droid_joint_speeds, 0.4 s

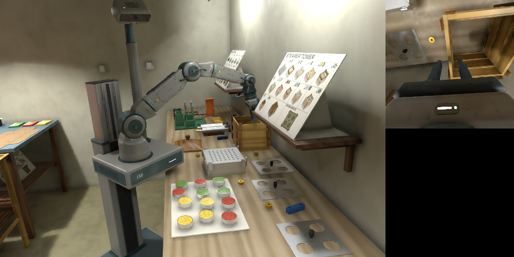R joints -72 51 -7 58 2 62 23, 333 643 199, 12 12 -98, -69 73 1, 40. Torso joints 519. Base. Camera 1078 -683 615, -65 70 -29, 74 67 -6

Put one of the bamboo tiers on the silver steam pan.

[0.00, 0.10, 0.01, 0.11, 0.00, -0.21, 0.01, 0.64, 0.000, 0.000, 0.000, 0.000]
